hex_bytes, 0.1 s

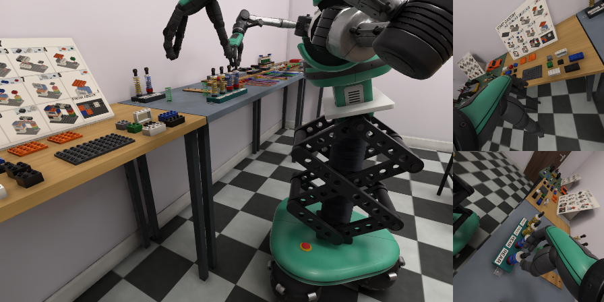R 44 104 1231, 1 100 1, -48 1 -88, 25, tips 15 26 124, 24 67 125, 7 66 126, -10 40 66, -22 40 59. L -55 21 562, 1 100 0, 99 -1 -11, 96, tips 15 12 123, 21 -106 124, 4 -106 125, -13 -107 122, -28 -104 102. Base. Camera 1042, -1 41 91, 100 3 0

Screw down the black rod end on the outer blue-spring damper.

8008008007F4813563CD57FF8408008007D68038007B4800800800800800800800800800800800800800000800800800800800800800800800800800800800800800800800800
